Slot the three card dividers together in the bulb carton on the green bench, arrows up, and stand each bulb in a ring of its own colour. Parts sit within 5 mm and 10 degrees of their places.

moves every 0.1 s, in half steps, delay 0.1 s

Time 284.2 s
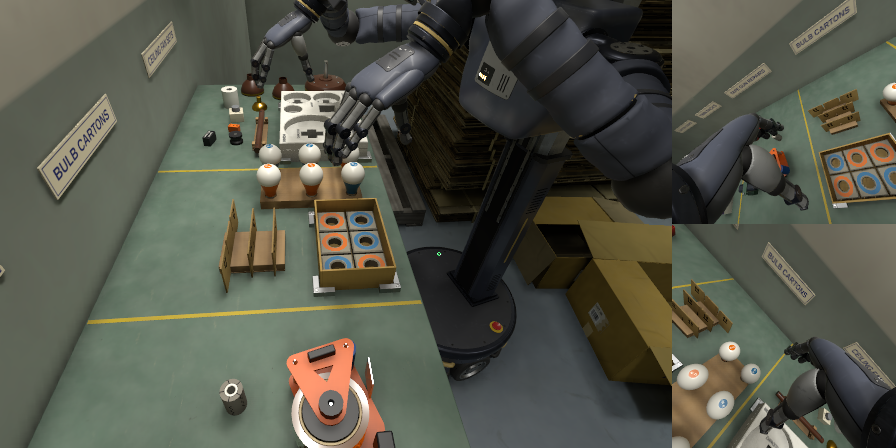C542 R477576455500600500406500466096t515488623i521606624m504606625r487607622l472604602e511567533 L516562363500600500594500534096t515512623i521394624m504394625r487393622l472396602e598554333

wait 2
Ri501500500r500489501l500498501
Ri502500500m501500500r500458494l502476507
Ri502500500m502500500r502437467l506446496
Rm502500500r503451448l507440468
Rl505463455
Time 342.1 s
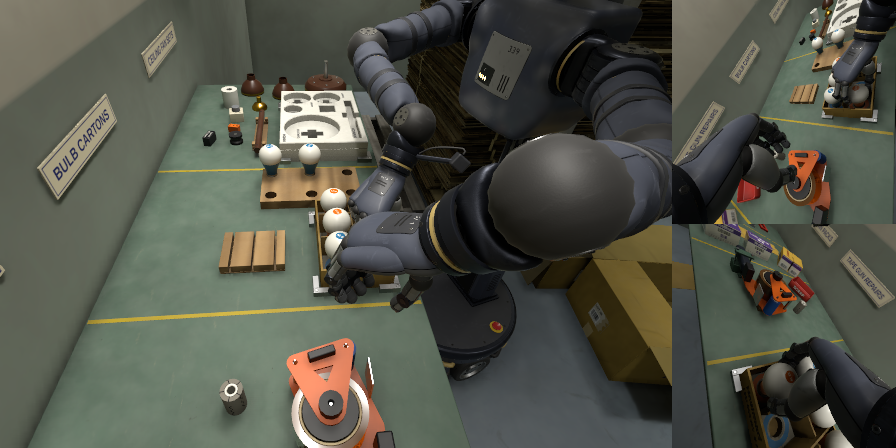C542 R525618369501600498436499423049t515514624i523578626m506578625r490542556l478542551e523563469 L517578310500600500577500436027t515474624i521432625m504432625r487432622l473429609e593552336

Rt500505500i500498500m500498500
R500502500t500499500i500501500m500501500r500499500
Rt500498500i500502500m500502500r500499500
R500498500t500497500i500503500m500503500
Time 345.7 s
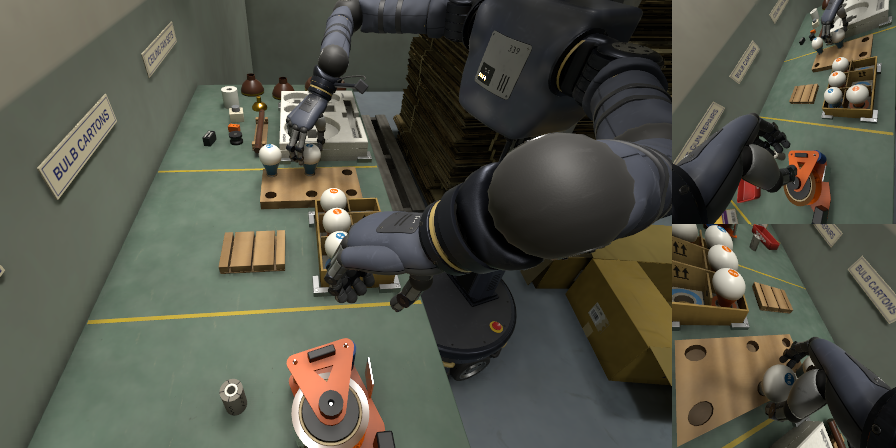C542 R490620449500600500436500423061t515507625i524585626m506583626r490541566l479539560e515562548 L517578310500600500577500436027t515474624i521432625m504432625r487432622l473429609e593551335

R500500500t500504500i500496500m500495500
Rt500504500i500495500m500494500
Rt500504500i500495500m500494500
Rt500499500i500495500m500500499
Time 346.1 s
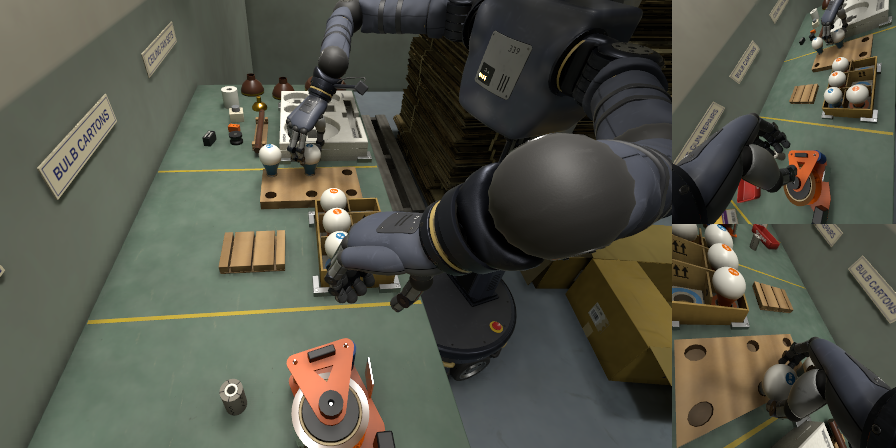C542 R490620449500600500436500423052t515511625i524580626m506577626r490541566l479539560e515563547 L517578310500600500577500436027t515474624i521432625m504432625r487432622l473429609e593551335

Ri500494500
R500494500i500499500m500498500
R500480502t500509499i500498499m500495499l500500499
R500460502t501516499i499495499m500492499r500500497l500500497
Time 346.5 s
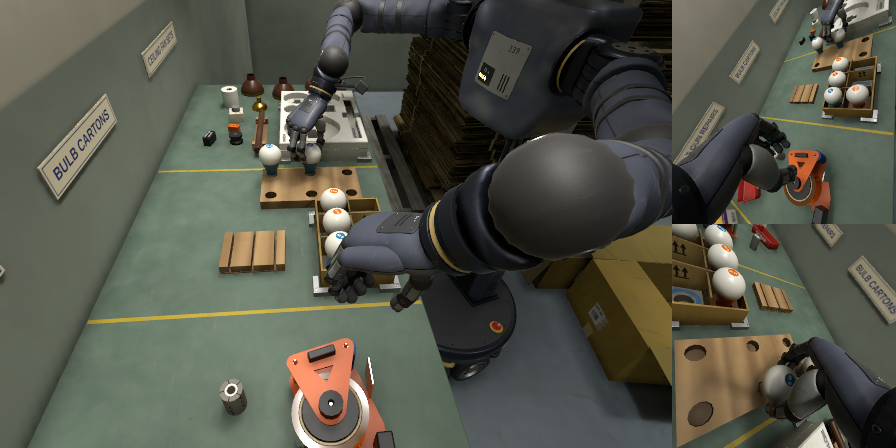C542 R490619449500600500436500423052t515509625i524576626m506576625r490541566l479539560e515562547 L517578310500600500577500436027t515474624i521432625m504432625r487432622l473429609e593551335

R500432500t501520498i499492499m500491498
R502408498t501518498i499492499r500500497l501500497
R505394493t501519497i499490498m500489497r500500497l501500498
R510396481l501500498e492448481
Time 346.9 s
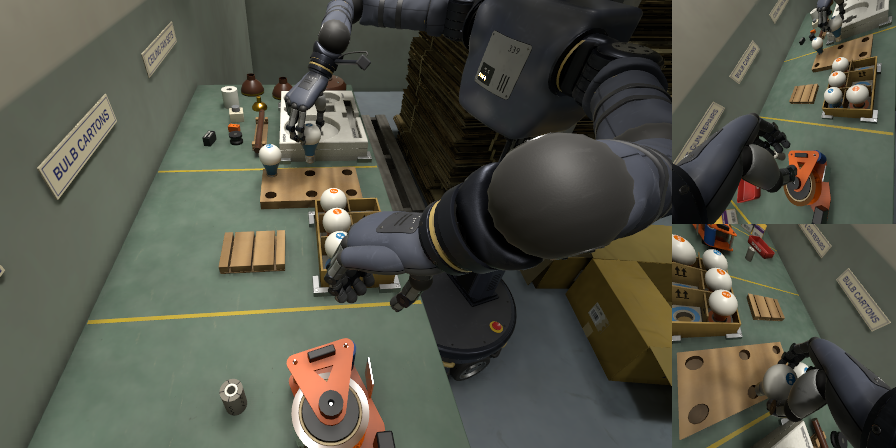C542 R490603449500600500436500423048t515512624i524576625m506576625r490541562l479539556e514556548 L517578310500600500577500436027t515474624i521432625m504432625r487432622l473429609e593551336

R525424451r500500497l500500498e482454452 Le500498502
R541458423
R552484406t501519498i499492499r499501497l500500498
R551492398
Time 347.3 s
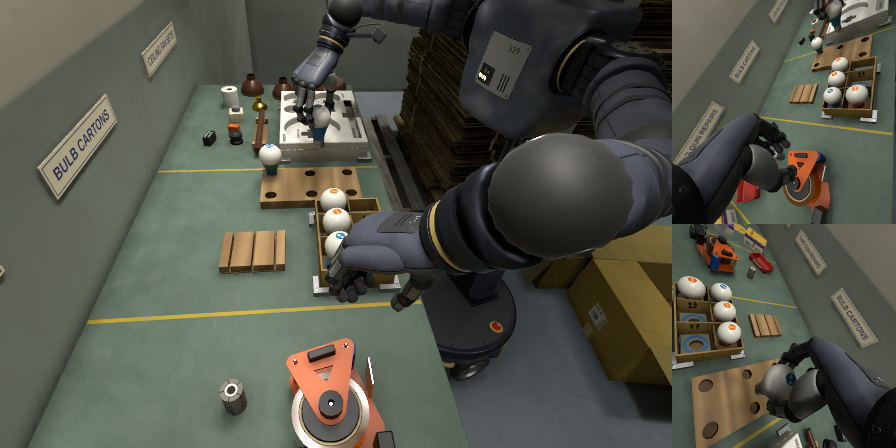C542 R496589436500600500436500423048t515512624i524575625m506575625r491540559l479539554e511548539 L517578310500600500577500436027t515474624i521432625m504432625r487432622l473429609e594552335

R553500399
R553500401i499491499r500501498l500501499
R553500401
R553500401
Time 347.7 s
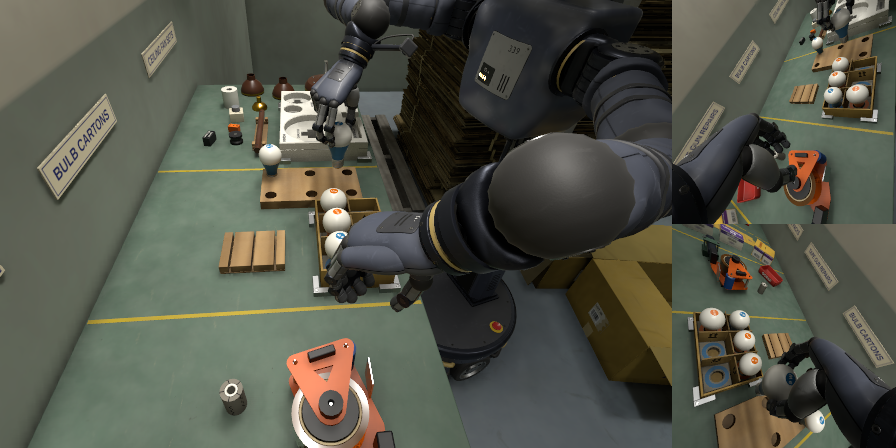C542 R508589415500600500436500423048t515512624i524575625m506575625r490542557l479540552e508545516 L517578310500600500577500436027t515474624i521432625m504432625r487432622l473429609e594551335

R553500399r500502499l500501499
R553502401
R549518414
R538536429
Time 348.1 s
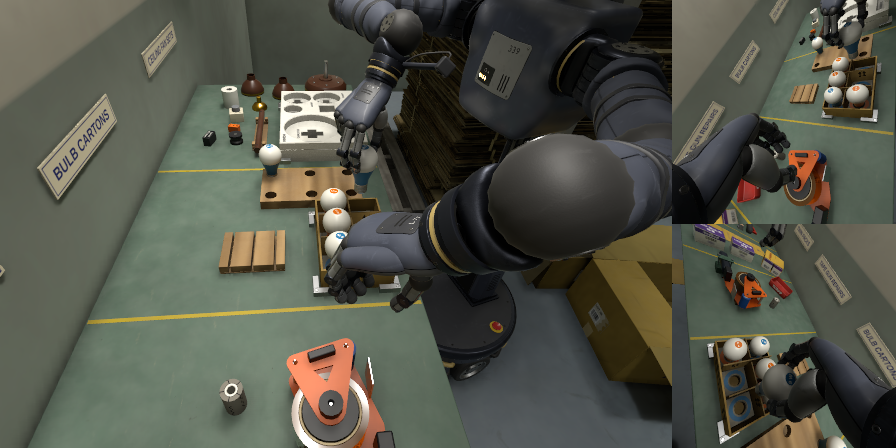C542 R519589393500600501436501423048t515512624i524575626m506575625r490543556l478541551e512544493 L517578310500600500577500436027t515474624i521432625m504432625r487432622l473429609e594551335

R522546459
R507544487
R500526500
hold
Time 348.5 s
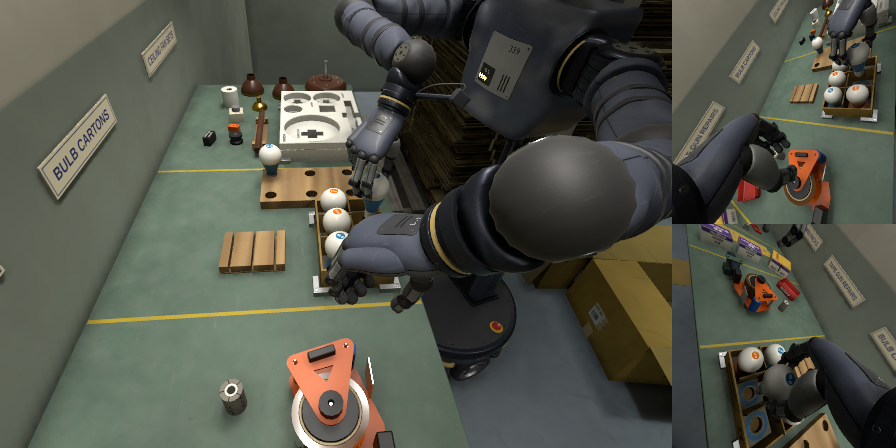C542 R523599385500600501436500423048t515512624i524575626m506575625r490543556l478541551e515548482 L517578310500600500577500436027t515474624i521432625m504432625r487432622l473429609e594551335

hold
hold
R500514500
R498532500
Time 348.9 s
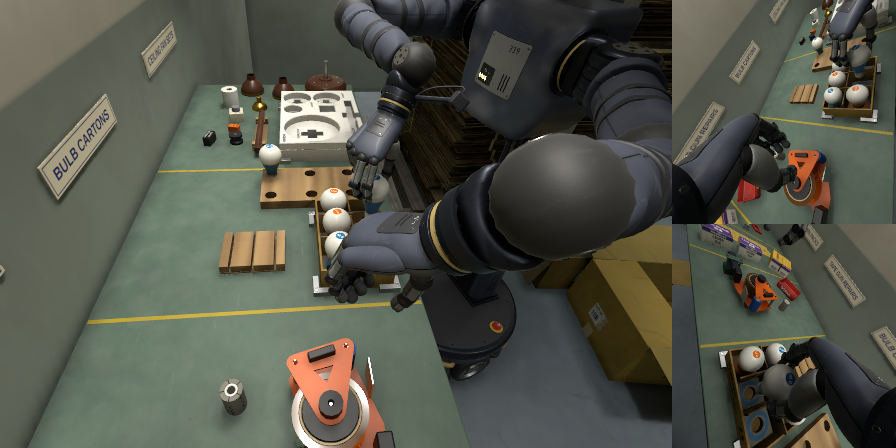C542 R523599385500600500436500423048t515512624i524575626m506575625r490543556l478541551e515549482 L517578310500600500577500436027t515474624i521432625m504432625r487432622l473429609e594551335

R500552502500500502500
R500560500
R502556500
R500544500
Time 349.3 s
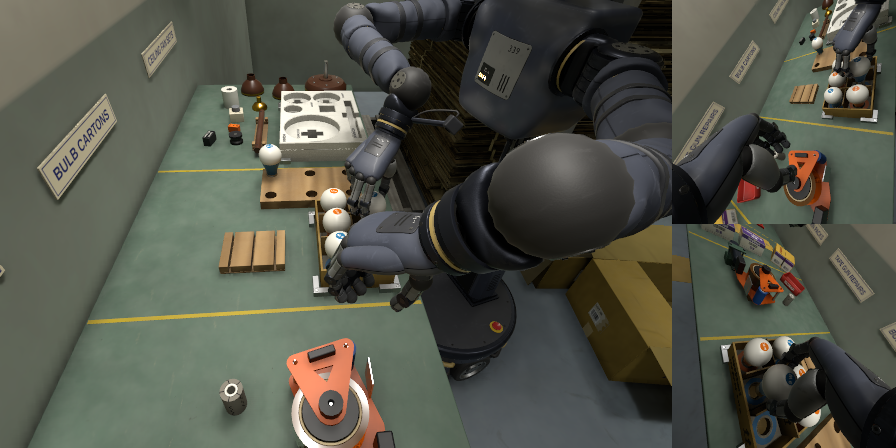C542 R523610385499600500436500423048t515512624i524575626m506575625r490543556l478541551e515554482 L517578310500600500577500436027t515474624i521432625m504432625r487432622l473429609e594551335

R498536500
R500530502
R500516502
hold
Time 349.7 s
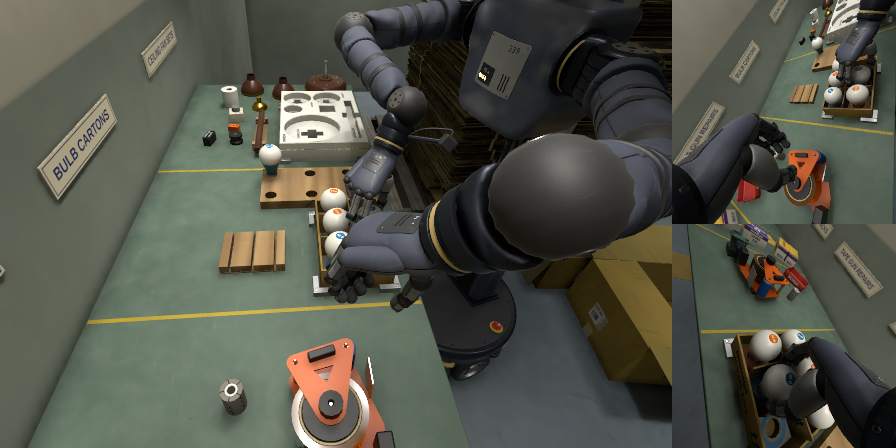C542 R523618385499600500436500423048t515512624i524575626m506575625r490543556l478541551e515558481 L517578310500600500577500436027t515474624i521432625m504432625r487432622l473429609e594551335

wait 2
R500500500t500510499i499496499m500495499
R500502500t499500500i500499500m500499500
Rt500499500i500501500m500501500
R500498500t500498500i500503500m500503500
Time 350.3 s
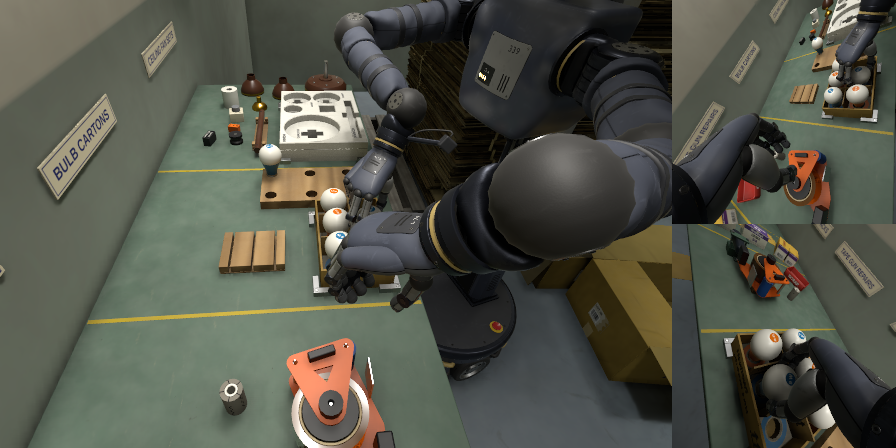C542 R523618385499600500436500423050t515511624i524576625m506575626r490543556l478541551e515559481 L517578310500600500577500436027t515474624i521432625m504432625r487432622l473429609e594551335

R500482500t500497500i500504500m500504500
R500460502t500493500i500511500m500510500r500499502l500499501
R497436506t500489500i500515500m500515500r500496504l501497503
R486422516t500494500r500499505l501498505
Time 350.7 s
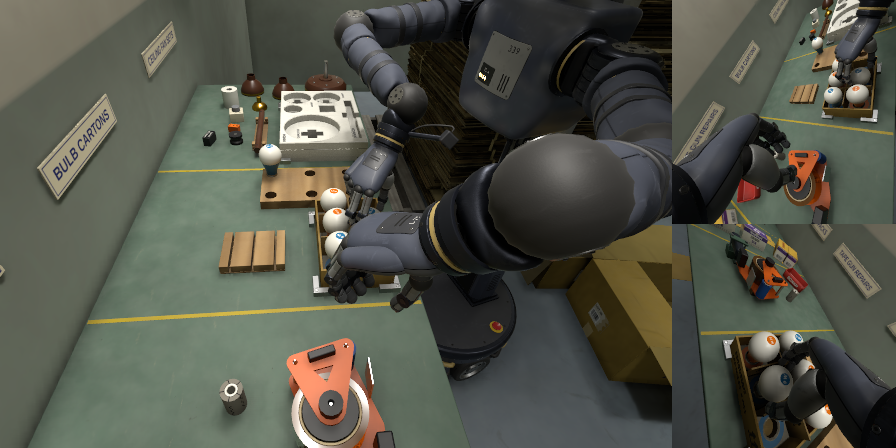C542 R523614385499600500436500423060t515506624i524581626m506581626r490543556l478541551e515556482 L517578310500600500577500436027t515474624i521432625m504432625r487432622l473429609e594551335

R462442541r500499503
R439472565i500501500r500501504l500500502
R424492579l500500502
R423498581r500500503
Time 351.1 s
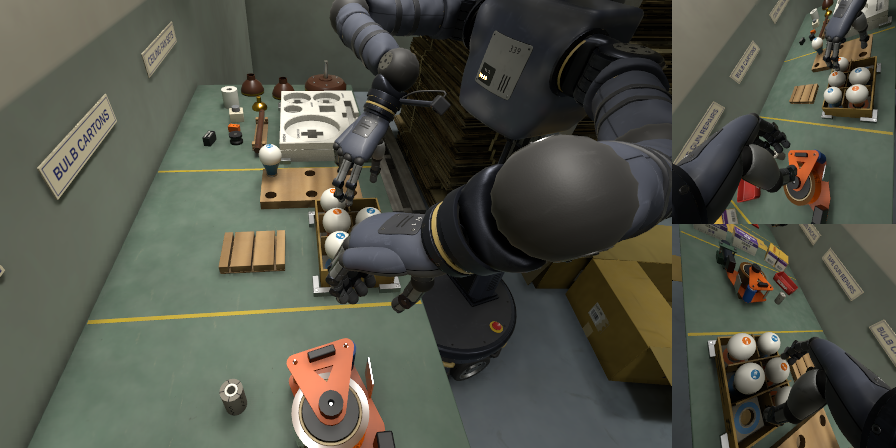C542 R516603393499600500436499423077t515500624i524593626m506593626r490541561l479539556e512550491 L517578309500600500577500436027t515474624i521432625m504432625r487432622l473429609e594551335

R426500579l501500502
R428500579r500500502
R426500579r500499502l500500502
R424500579
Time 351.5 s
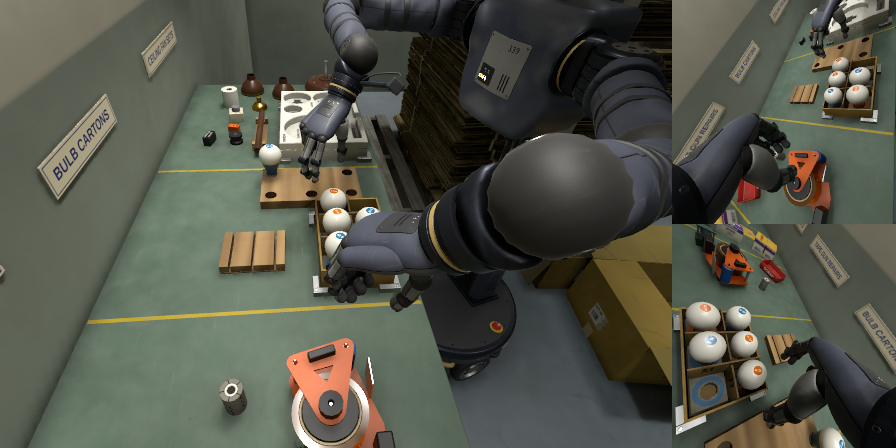C542 R499602411499600500436499423077t515500624i524593626m506593626r490541565l479539558e508550511 L517578310500600500577500436027t515474624i521432625m504432625r487432622l473429609e594551335

R424500579
R424500579
R426500579
R426502577500502498500
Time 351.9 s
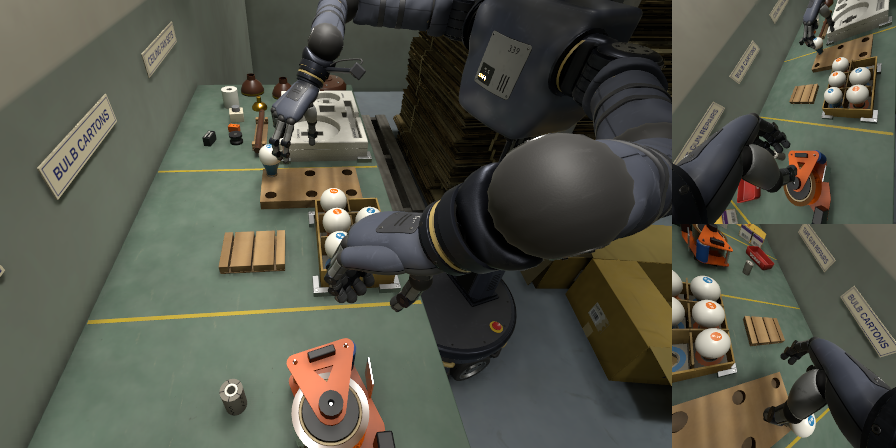C542 R483602428499600500436499423077t515500624i524593626m506593626r490540566l478539560e509551527 L517578310500600500577500436027t515474624i521432625m504432625r487432622l473429609e594551335

R430506574
R437514568
R457524545
R478530521
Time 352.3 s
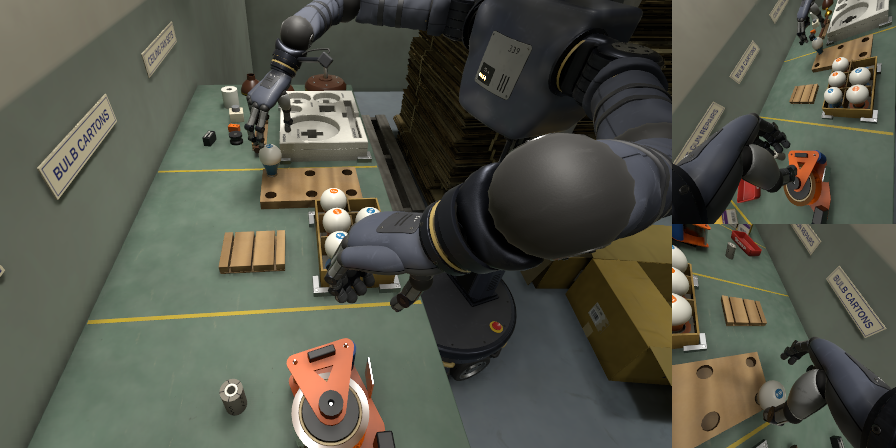C542 R468604444500600500435500424077t515500624i524593626m506593626r490540566l478539560e511553538 L517578310500600500577500436027t515474624i521432625m504432625r487432622l473429609e594551335

R495522507
hold
hold
R500500500
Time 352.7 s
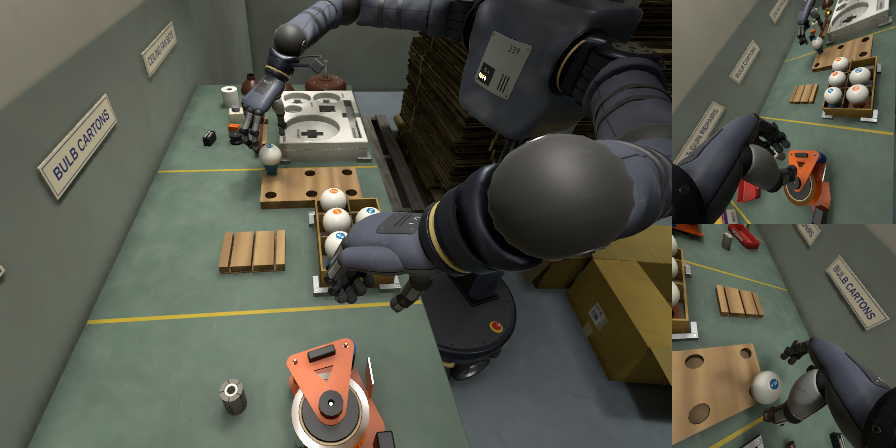C542 R465608447500600500435500424077t515500624i524593626m506593626r490540566l478539560e511555540 L517578310500600500577500436027t515474624i521432625m504432625r487432622l473429609e594551335

R500500500
R500502500t500505500i500496500m500495500
R500512500
R500524500t500505500i500496500m500495500
R502538500t500505500i500496500m500495500
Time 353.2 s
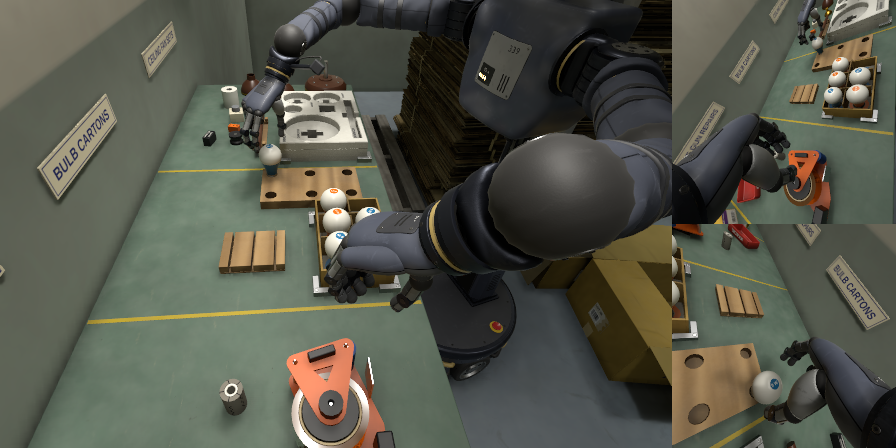C542 R465609447500600500435500424071t515504624i524590626m506589626r490540566l478539560e511555539 L517578310500600500577500436027t515474624i521432625m504432625r487432622l473429609e594551335

R502546500t500505500i500496500m500495500
R500540500t500504500i500496500m500495500
R500528500500498500500t500504500i500496500m500495500
R500514500t500504500i500495500m500495500
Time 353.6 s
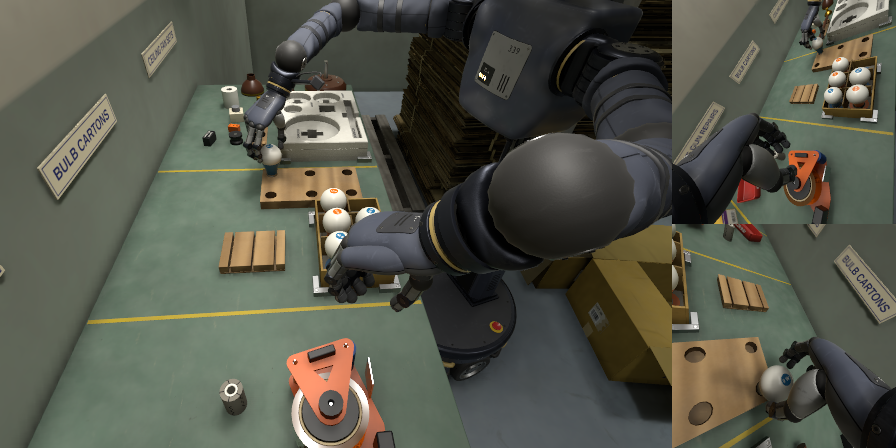C542 R465618447500600500435500424060t515509624i524585626m506583626r490540566l478539560e511559539 L517578310500600500577500436027t515474624i521432625m504432625r487432622l473429609e594551335

Rt500504500i500495500m500495500
Rt500504500i500495500m500494500
Rt500499500i500495500m500499500
R500496500i500495500
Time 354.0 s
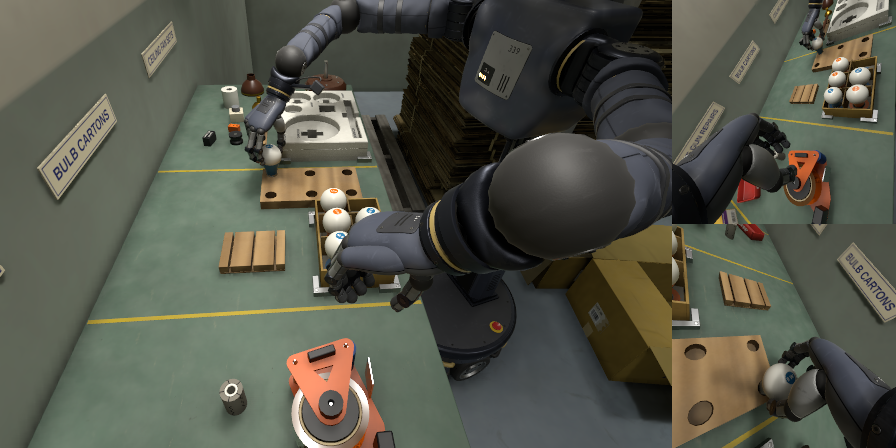C542 R465620447500600500436500423051t515512625i524579626m506578626r490540566l478539560e511560539 L517578310500600500577500436027t515474624i521432625m504432625r487432622l473429609e594551335

R500482500t500504500i499499500m500497499
R500462500t501513499i499497499m500494498r500500498l501501498
R500436502t501520498i499494499m500491498r500500497
R502416500i499492499m500491498l501500497
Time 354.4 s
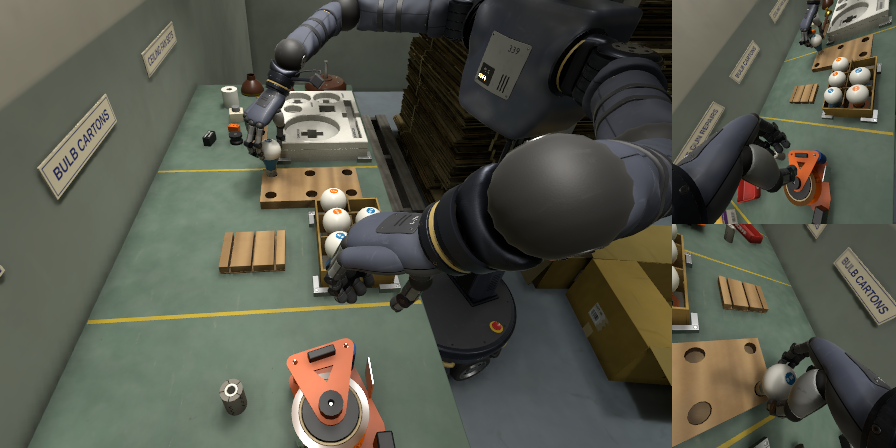C542 R465614447500600500436500423050t515512624i524577625m506577625r490540565l479539559e511559539 L517578310500600500577500436027t515474624i521432625m504432625r487432622l473429609e594551335

R502404498t501519497i499491499m500490498r500500497l500500497
R509404493r500500497
R532418476r500500497l500500498
R556442457r500500497l501501498
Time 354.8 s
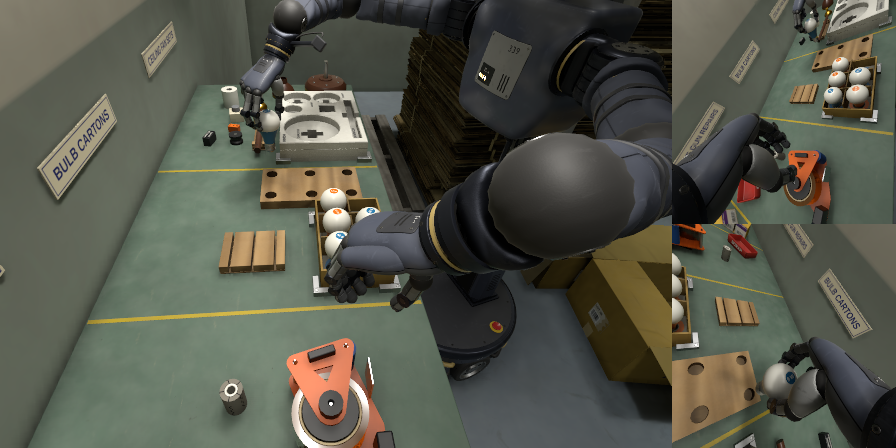C542 R466594445500600500436500423048t516514624i524577625m506577625r491540561l479540555e511550539 L517578310500600500577500436027t515474624i521432625m504432625r487432622l473429609e594551335

R570470444
R578490439r500501497l500501498
R581500436
R581500436
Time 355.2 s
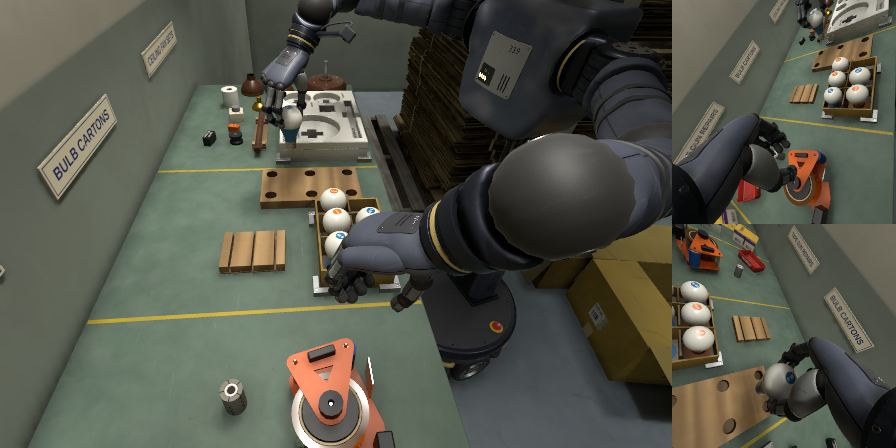C542 R482589433500600500436500423048t516514624i524577625m506577625r491541558l479541553e510546533 L517578310500600500577500436027t515474624i521432625m504432625r487432622l473429609e594551335

R583500436t500518498r499501499l500501499
R583500436
R581500436
R581500436t500518497r500501499l500500499e502482427
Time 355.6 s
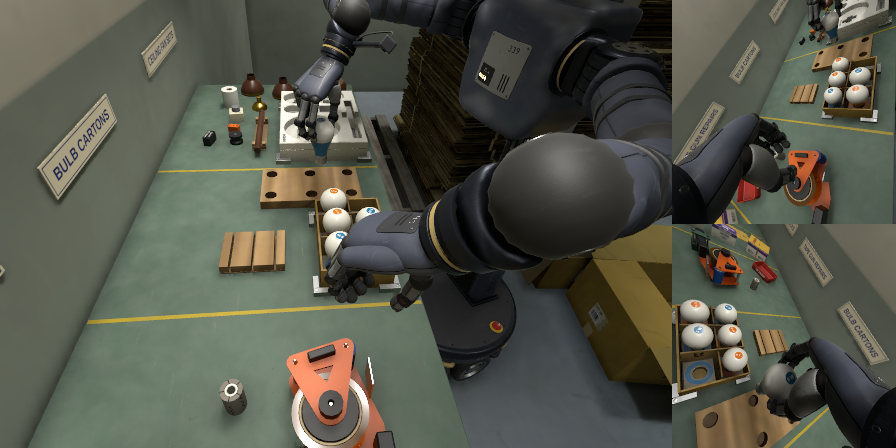C542 R500589420500600500436500423048t515513625i524577625m506577625r490542557l478542552e509544521 L517578310500600500577500436027t515474624i521432625m504432625r487432622l473429609e594551335

R582500438
R578504441
R567524448
R552542460
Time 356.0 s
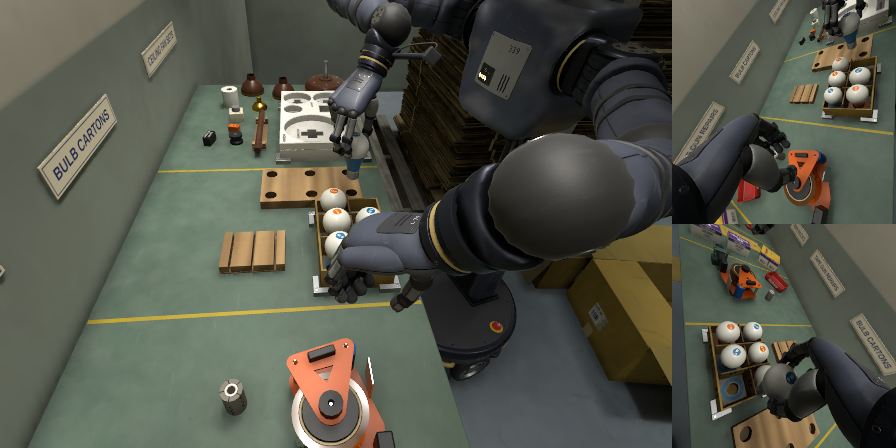C542 R517590406500600500436500423048t515513624i524577625m506577625r490542556l478542551e509541505 L517578310500600500577500436027t515474624i521432625m504432625r487432622l473429609e594551335

R528546481
R507538495
R500522502
hold
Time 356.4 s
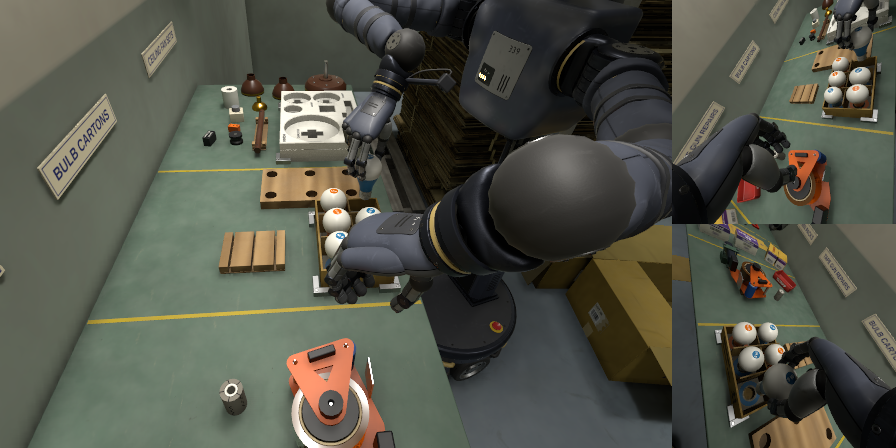C542 R522599402500600500436500423048t515513624i524577625m506577625r490542556l478542551e510545498 L517578310500600500577500436027t515474624i521432625m504432625r487432622l473429609e594551335

hold
hold
R500514500
R500532502500500502500
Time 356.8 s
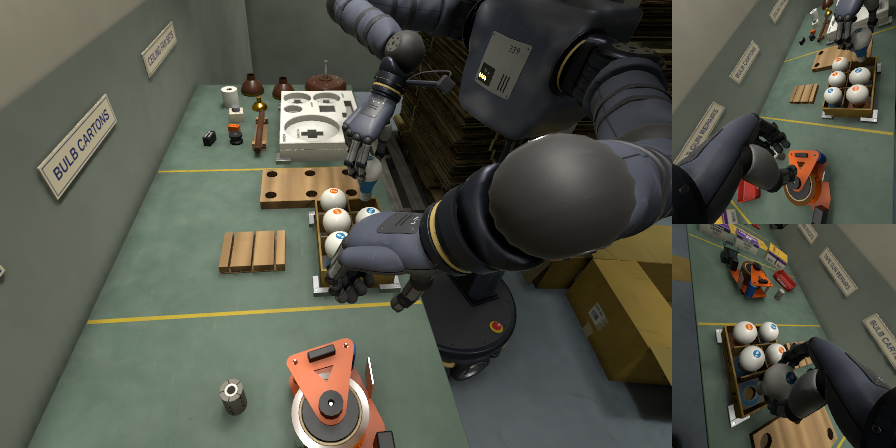C542 R522599402500600500436500423048t515513624i524577625m506577625r490542556l478542551e510545498 L517578310500600500577500436027t515474624i521432625m504432625r487432622l473429609e594551335

R500552502
R502562500
R500556500
R500544500
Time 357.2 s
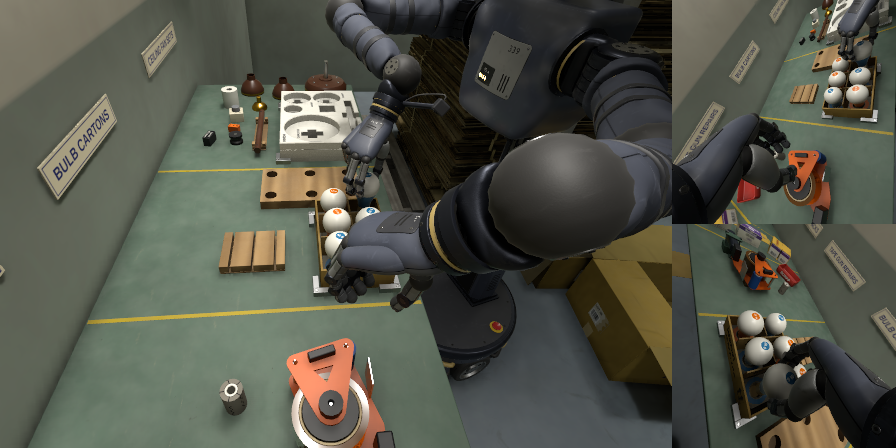C542 R522610402499600500436500423048t515513624i524577625m506577625r490542556l478542551e510551497 L517578310500600500577500436027t515474624i521432625m504432625r487432622l473429609e594551335

R500536502
R500528502
R500516500
hold
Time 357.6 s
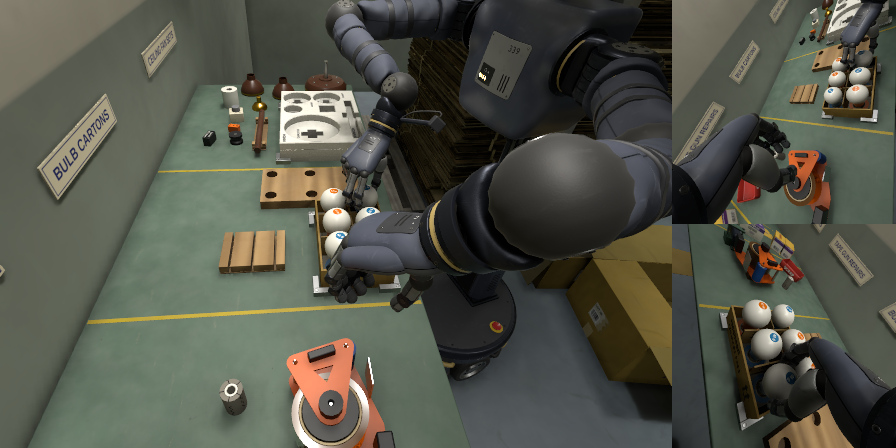C542 R522618403499600500436500423048t515513624i524577625m506577625r490542556l478542551e510555497 L517578310500600500577500436027t515474624i521432625m504432625r487432622l473429609e594551335

R500500500
hold
Rt501514498i500494499m500492498
Rt500505500i500498500m500497500
R500502500t500499500i500501500m500501500
Rt500498500i500502500m500502500
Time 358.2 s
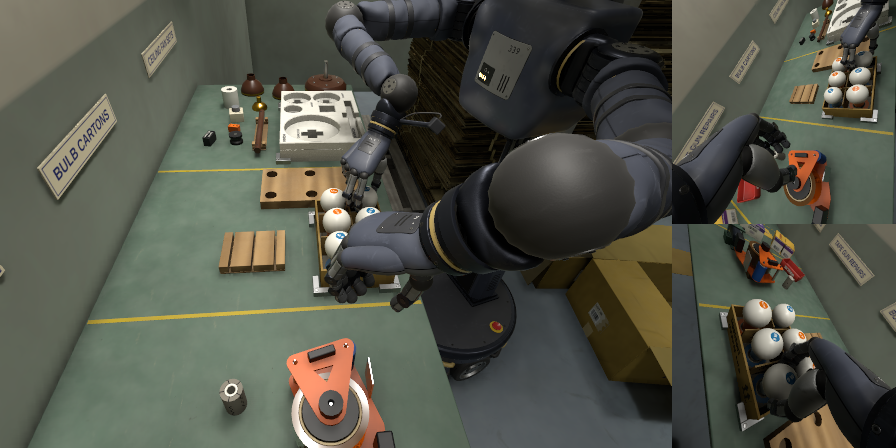C542 R522618402499600500436500423049t515513624i524577625m506577626r490542556l478542551e510556497 L517578310500600500577500436027t515474624i521432625m504432625r487432622l473429609e594551335

R500498500t500498500i500504500m500503500
R500480500t500497500i500505500m500504500
R500458500t500490500i500515500m500513500r500500503l500499504
R500432502m500513500r500499504l500499503
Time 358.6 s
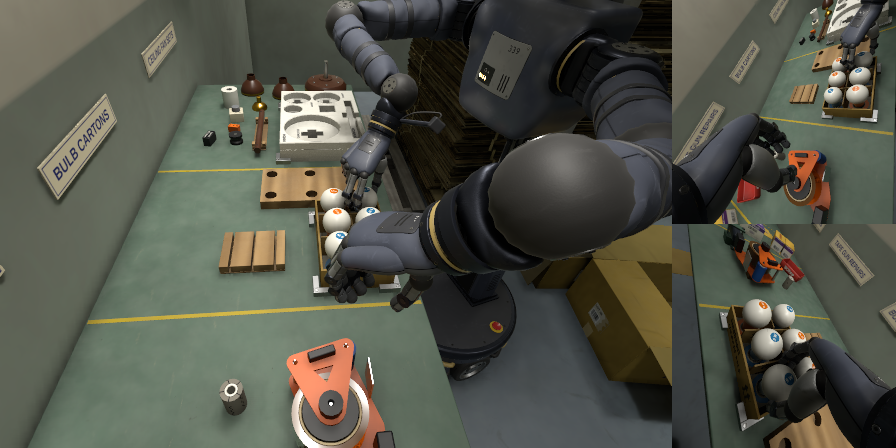C542 R522617402499600500436500423056t514510624i524581625m506580626r490542556l478542551e510555497 L517578310500600500577500436027t515474624i521432625m504432625r487432622l473429609e594551335

R499412508r500500505l501498506
R491400525i500502500r500500504l500499503
R483402542r500500504l500500503
R474412555r500500502l500500502
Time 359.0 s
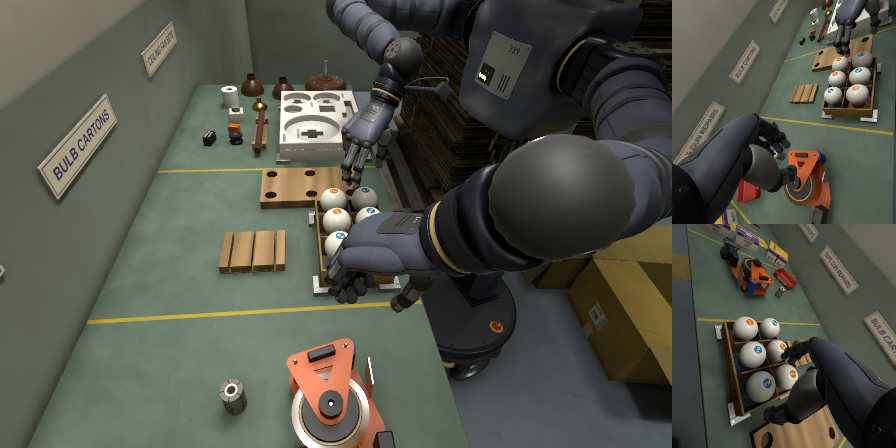C542 R521599405499600500436499423077t514501624i524593626m506593626r490542562l478540556e510545500 L517578310500600500577500436027t515474624i521432625m504432625r487432622l473429609e594551335

R472424558r500500502
R479444549
R486462532r500499501l501500501
R492480515r500499501
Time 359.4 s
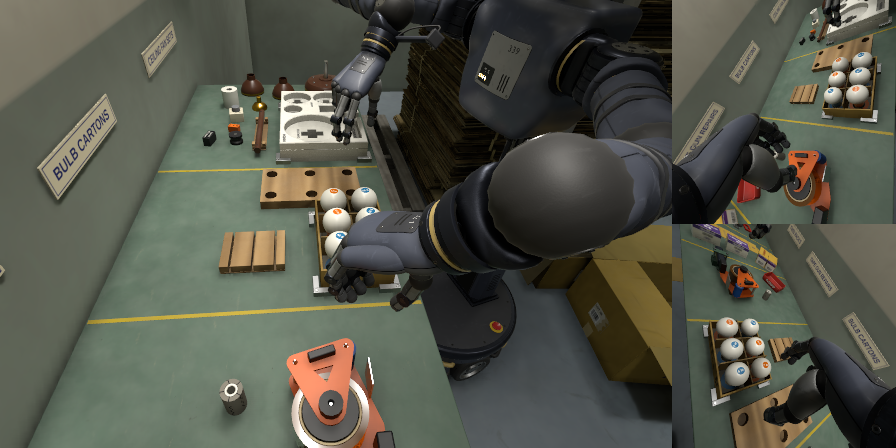C542 R516583416499600500436499423078t514500624i524593626m506593626r490542564l478540558e510537513 L517578310500600500577500436027t515474624i521432625m504432625r487432622l473429609e594551336

hold
Rr500499501
hold
hold
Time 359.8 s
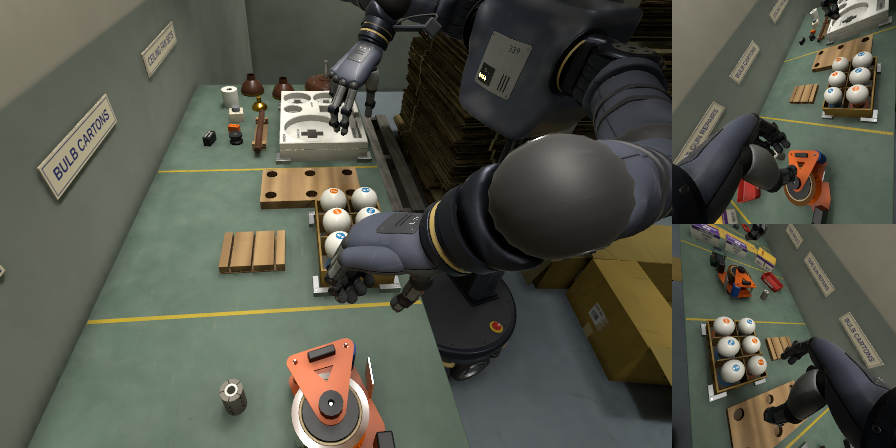C542 R515580418499600500436500423078t514500624i524593626m506593626r490541565l479540559e510536516 L517578310500600500577500436027t515474624i521432625m504432625r487432622l473429609e594551335

hold
hold
R500502500
hold
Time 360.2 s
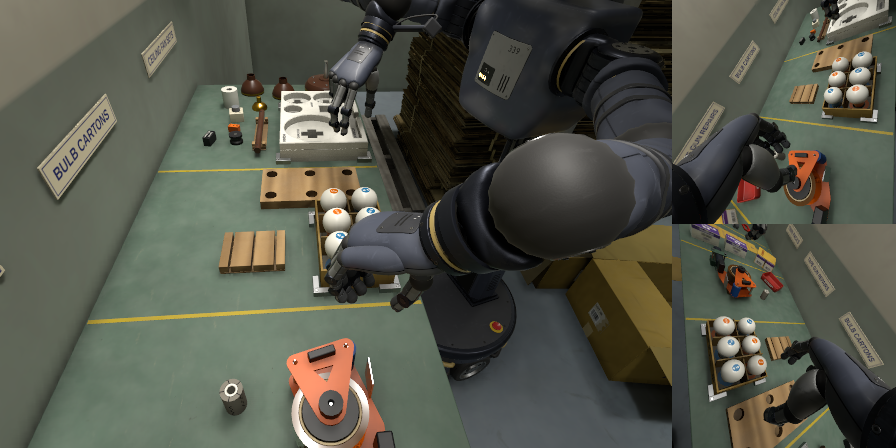C542 R515580418499600500436500423078t514500624i524593626m506593626r490540566l479540559e510536515 L517578310500600500577500436027t515474624i521432625m504432625r487432622l473429609e594551335

hold
hold
hold
hold
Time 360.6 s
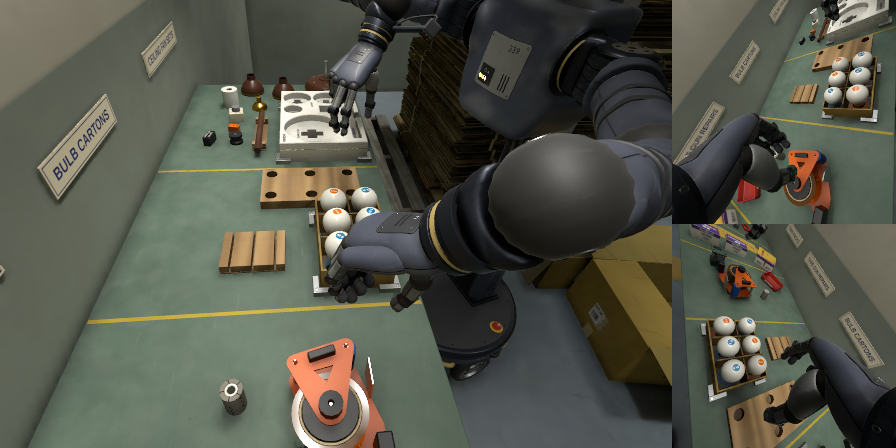C542 R515581418499600500436500423078t514500624i524593626m506593626r490540566l479540559e510536515 L517578310500600500577500436027t515474624i521432625m504432625r487432622l473429609e594551335

hold
hold
hold
hold
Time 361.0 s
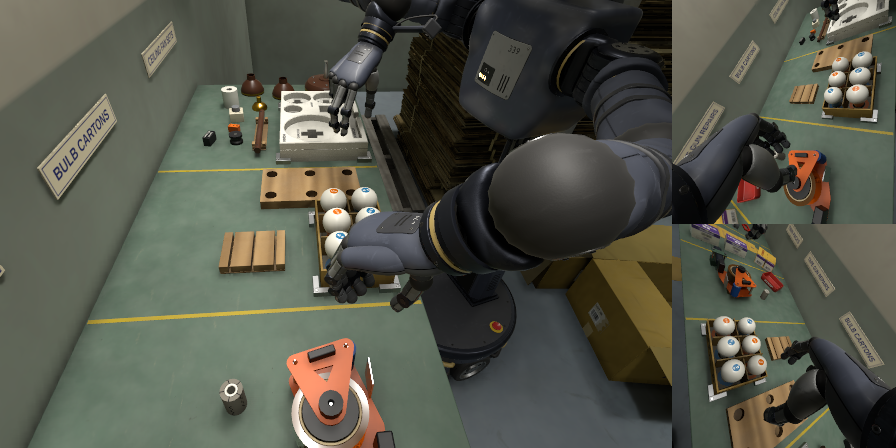C542 R515581418499600500436500423078t514500624i524593626m506593626r490540566l479540559e510536515 L517578310500600500577500436027t515474624i521432625m504432625r487432622l473429609e594551335

done
